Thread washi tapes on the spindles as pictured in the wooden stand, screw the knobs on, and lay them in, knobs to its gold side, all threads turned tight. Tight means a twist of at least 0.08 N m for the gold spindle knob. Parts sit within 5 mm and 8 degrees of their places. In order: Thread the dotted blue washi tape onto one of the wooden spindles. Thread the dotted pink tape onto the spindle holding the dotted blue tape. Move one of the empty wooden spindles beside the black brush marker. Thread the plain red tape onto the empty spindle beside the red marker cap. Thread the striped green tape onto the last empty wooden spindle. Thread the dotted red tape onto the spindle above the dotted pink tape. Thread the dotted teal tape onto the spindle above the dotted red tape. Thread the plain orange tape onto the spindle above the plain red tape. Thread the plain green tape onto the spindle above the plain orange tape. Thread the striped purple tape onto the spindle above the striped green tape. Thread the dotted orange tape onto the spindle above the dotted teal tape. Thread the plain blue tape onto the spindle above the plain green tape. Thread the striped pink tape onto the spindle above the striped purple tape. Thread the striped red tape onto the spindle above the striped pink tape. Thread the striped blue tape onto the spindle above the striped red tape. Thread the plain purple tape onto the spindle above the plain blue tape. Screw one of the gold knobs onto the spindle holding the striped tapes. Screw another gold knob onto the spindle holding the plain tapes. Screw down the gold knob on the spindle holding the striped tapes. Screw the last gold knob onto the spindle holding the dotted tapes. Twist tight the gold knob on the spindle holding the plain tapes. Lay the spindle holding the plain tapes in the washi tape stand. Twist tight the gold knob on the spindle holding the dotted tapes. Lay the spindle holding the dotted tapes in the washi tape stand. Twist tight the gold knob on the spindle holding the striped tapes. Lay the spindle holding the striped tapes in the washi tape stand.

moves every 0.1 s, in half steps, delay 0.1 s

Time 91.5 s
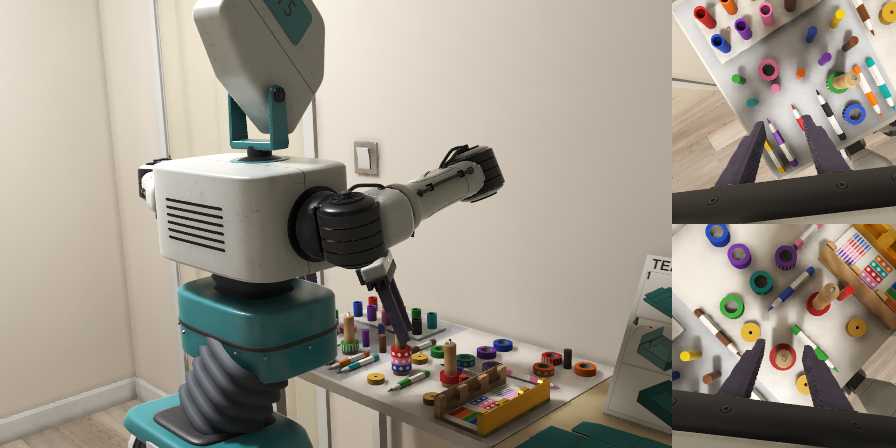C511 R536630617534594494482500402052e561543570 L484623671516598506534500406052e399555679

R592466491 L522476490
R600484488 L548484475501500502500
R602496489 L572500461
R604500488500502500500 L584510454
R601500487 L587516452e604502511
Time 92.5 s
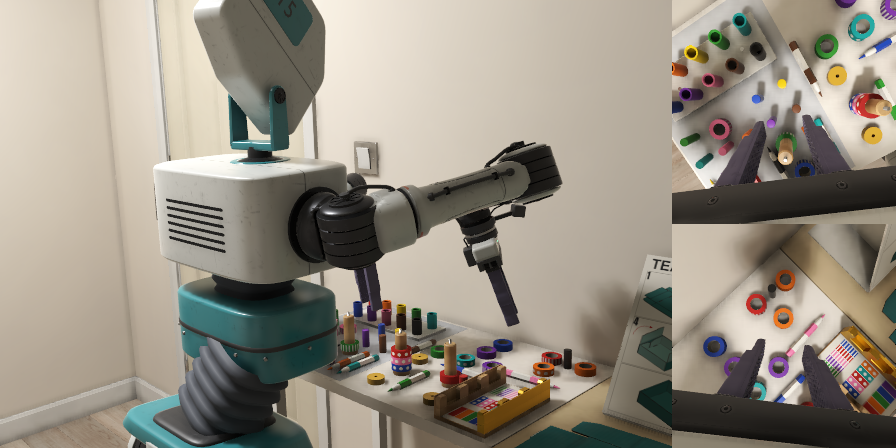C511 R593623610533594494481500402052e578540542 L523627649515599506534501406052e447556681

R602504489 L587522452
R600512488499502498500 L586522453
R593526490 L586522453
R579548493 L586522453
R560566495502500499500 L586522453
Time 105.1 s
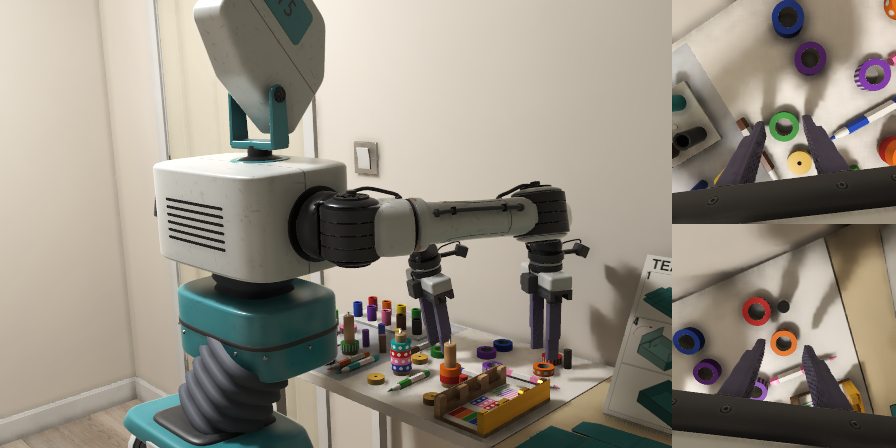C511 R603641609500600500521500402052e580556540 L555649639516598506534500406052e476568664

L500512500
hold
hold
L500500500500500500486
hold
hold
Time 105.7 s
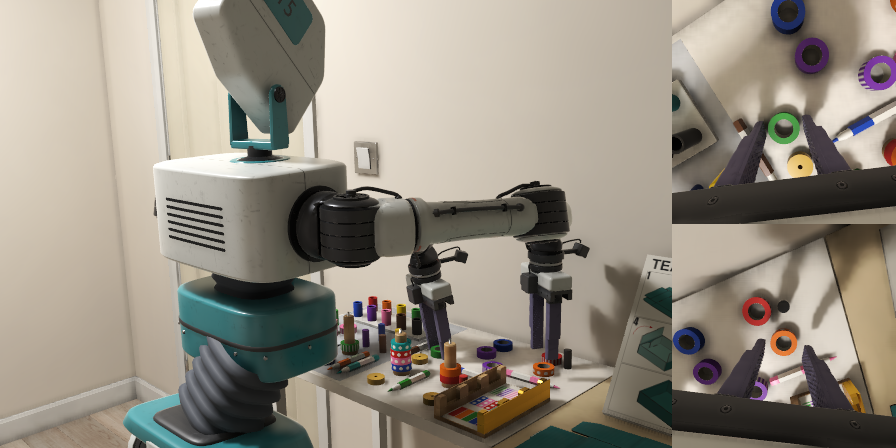C511 R603641609500600500521500402052e580556540 L555651639517598506533500406046e476569663

hold
L500496500
L502482499
L501466495500502500500
L498450473500508500500
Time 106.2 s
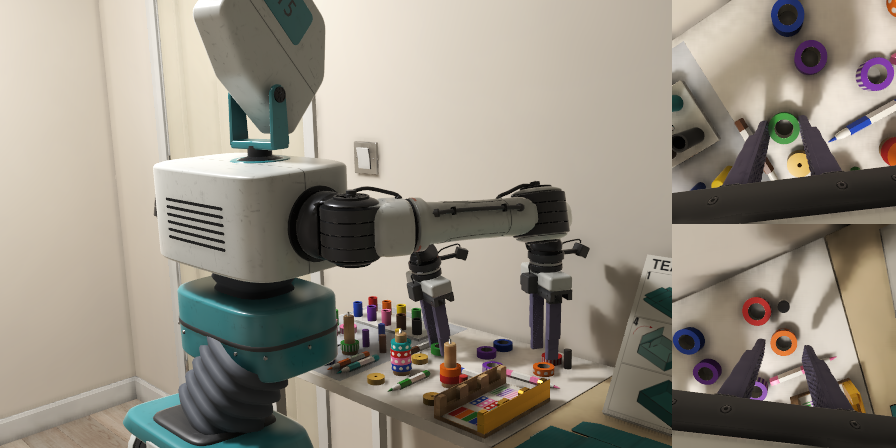C511 R603641609500600500521500402052e580556540 L555647639517598506533500406041e476567664

L497438451500512500500
L500436436500514500500
L499440427498514501500
L497444423498514501500
L497446423500514500500
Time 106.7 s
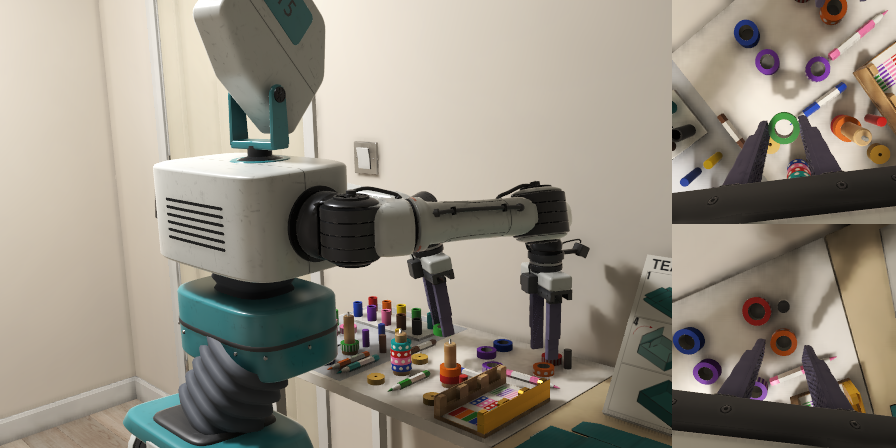C511 R603641609500600500521500402052e580556540 L555632623518598504522500402041e479561662

L499448422500514500500
L499452422498514501500
L499468427498512501500
L499490438500510500500
L500514465
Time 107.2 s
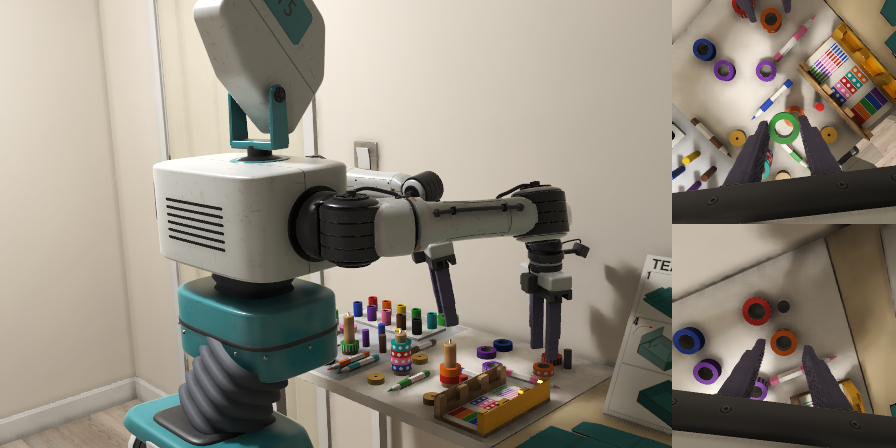C511 R603641609500600500521500402052e580556540 L554620601518598502509500400041e488554652

L500530488
L500524500
hold
hold
hold
L500514500
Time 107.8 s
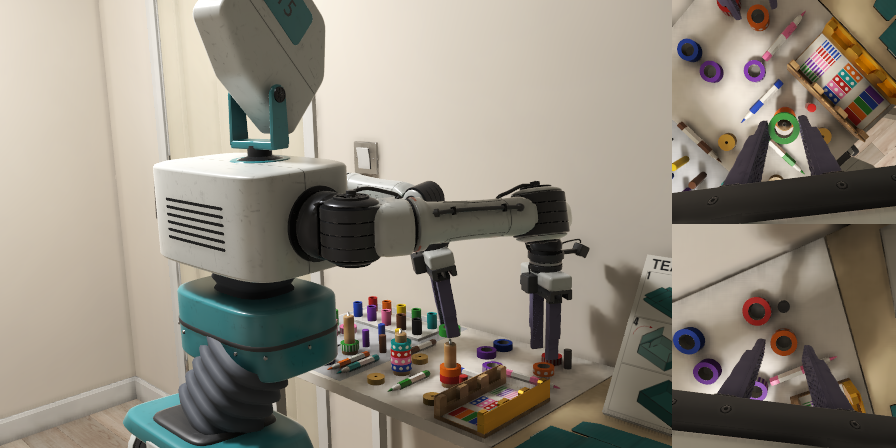C511 R603641609500600500521500402052e580556540 L554624599518598501508500400041e489556651

L500528500501500502500
L500540500
L500546500
L500550500
L500548500
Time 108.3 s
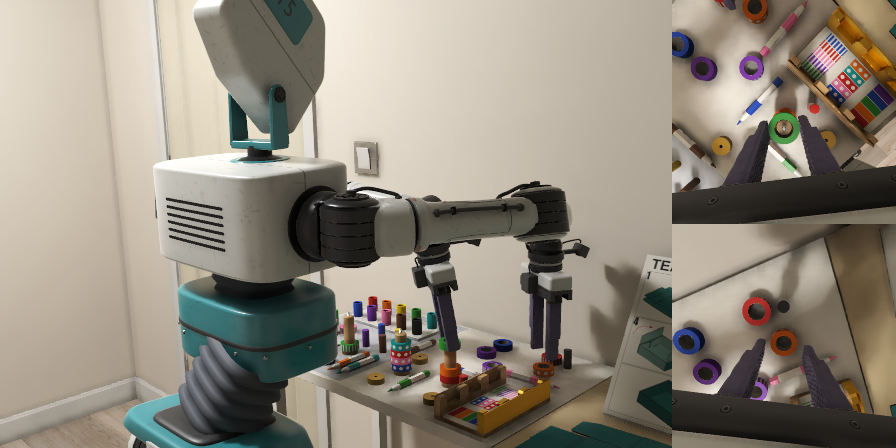C511 R603641609500600500521500402052e580556540 L554634600517599502508500400041e489562650

L500534500
L502518499500500500511
L500508500
hold
L500500500
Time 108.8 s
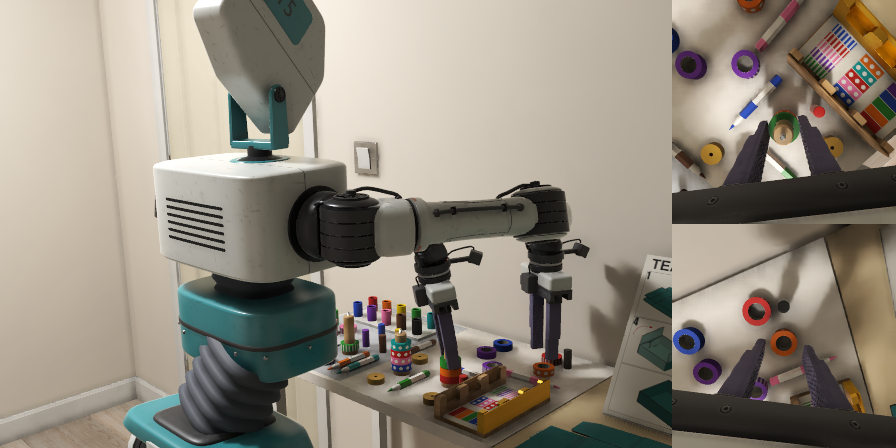C511 R603641609500600500521500402052e580556540 L554641599517599502508500400041e489564650

hold
hold
L500496500
L500478500
L500456500499502498500
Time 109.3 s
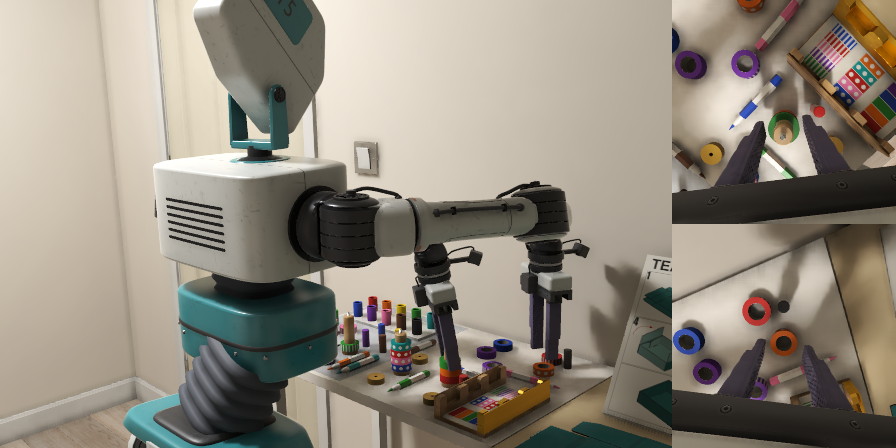C511 R603641609500600500521500402052e580556540 L554640599517599502508500400052e489564650

L499432494499512491500
L503420489501522481500
L523442500500526477500
L548476519499526478500
L568508537497524479500
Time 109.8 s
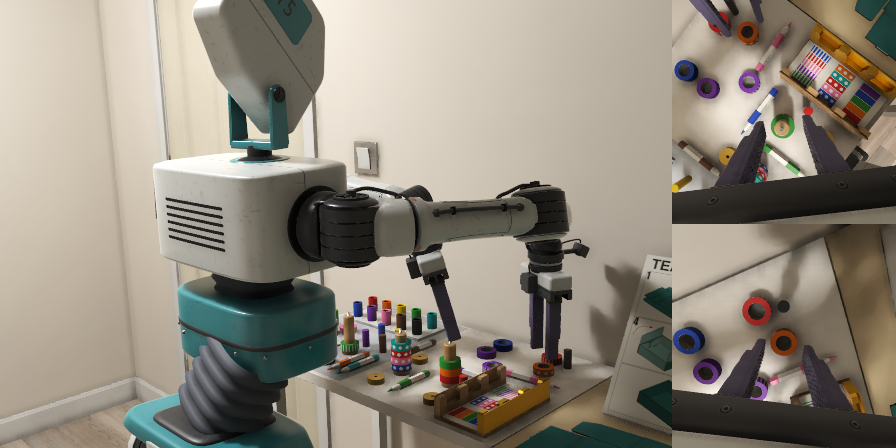C511 R603641609500600500521500402052e580556540 L558624599531595498491501400052e485557656

L578532550496520481500
L574550552495518484500
L564562546495516484500
L543560530496514486500
L523548516498512489500
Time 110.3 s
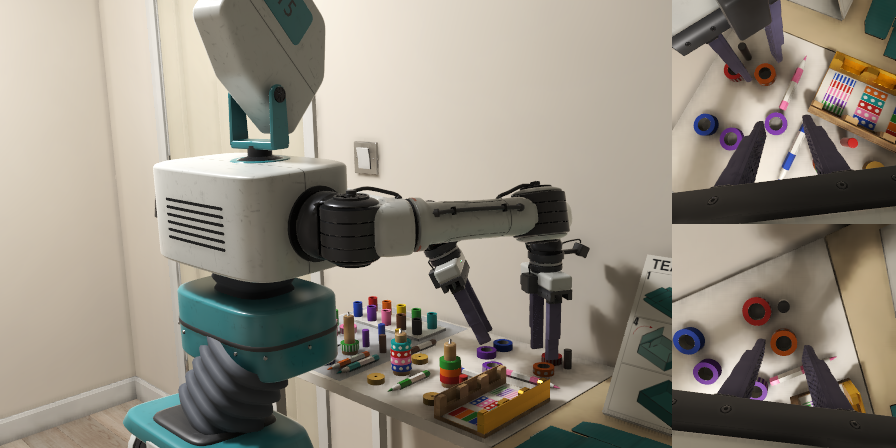C511 R603641609500600500521500402052e580556540 L576633611544589488474500403052e482565658

L508526507499506494500
L501508502
hold
hold
R500518500 L500518500
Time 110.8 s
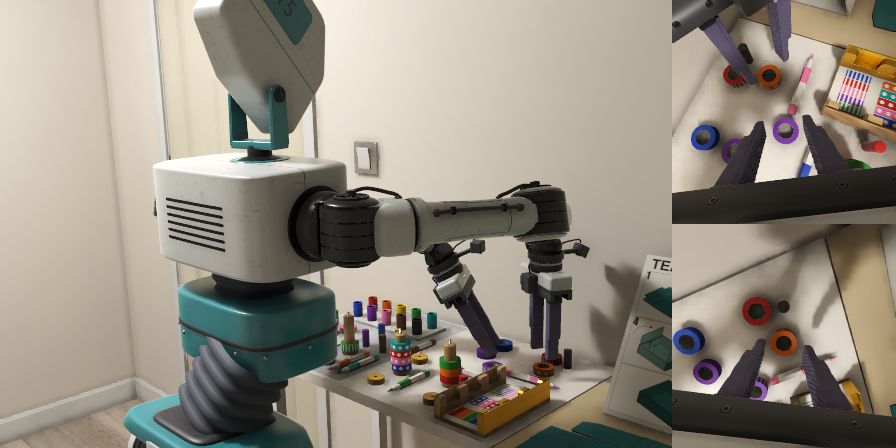C511 R603641609500600500521500402052e580556540 L578640613547587485469500405052e481570658

R500534500 L500536500501500497500
R500540500 L502540499
R500536500 L500536500500500500500
R500526500 L499526498
R500516500 L500516500
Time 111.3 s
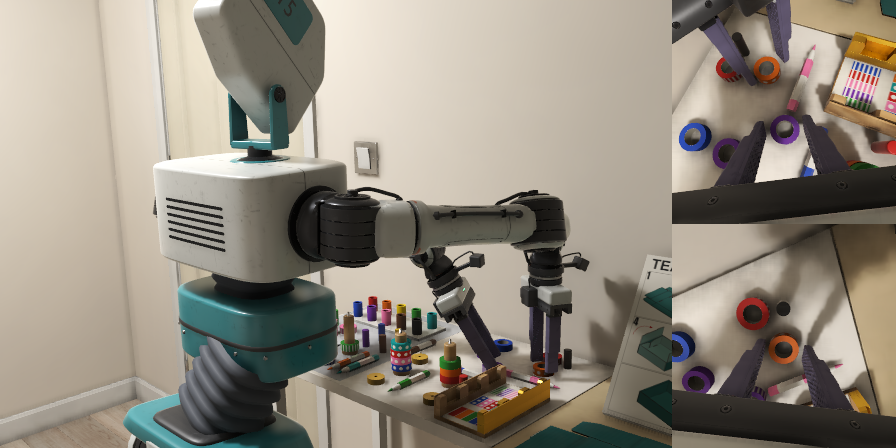C511 R603649609500600500521500402052e580560541 L579648613548586485469500405052e481574657

R500508500
R500502500 L500502500
hold
R500500500500498500486 L500500500500500500486
R500500500
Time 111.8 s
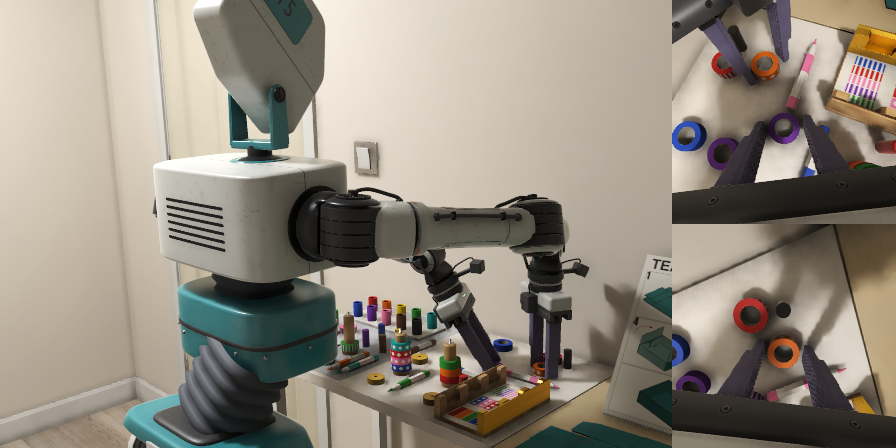C511 R603651609500600500521500402052e579561542 L579650613548586485469500405052e481575656

hold
hold
L500498500
L498482501500498500500
R500500500500500500496 L491464505501492502496e494490510
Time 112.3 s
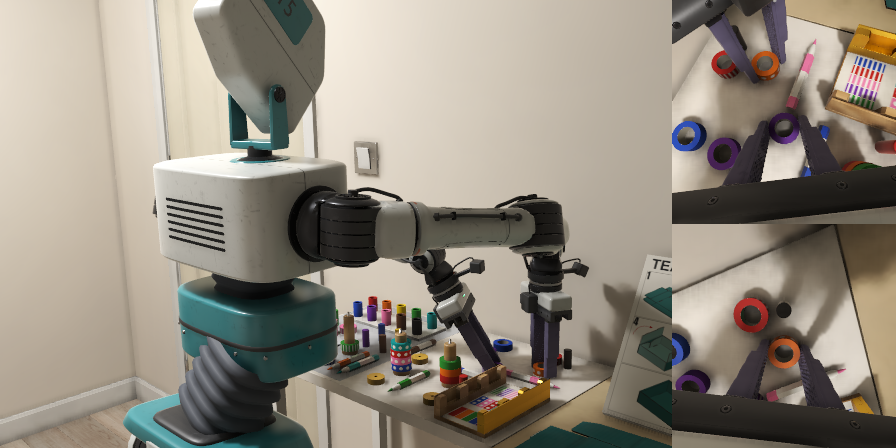C511 R603651609500600500522500402041e579561542 L578649613548586485469500405041e481574657

L469454518500482504500e483480526
R500496500 L443454533501472506500
R500478500 L429460541502468508500
R496458500 L424466544501468509500
R477436504 L419468544501466509500
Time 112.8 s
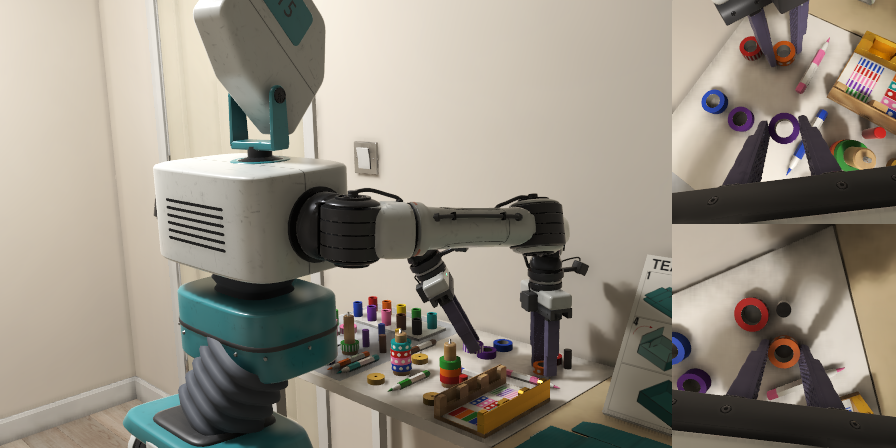C511 R603649609500600500522500402041e580560541 L568638619547588495488501401041e475569665

R455422506e505448485 L417472544499466510500e476486519
R432428507 L417472544499466510500e454484532
R414446508 L415472545498466508500e449480532
R405460511 L416472546498466508500e450476529
R400468512 L417474544498466508500
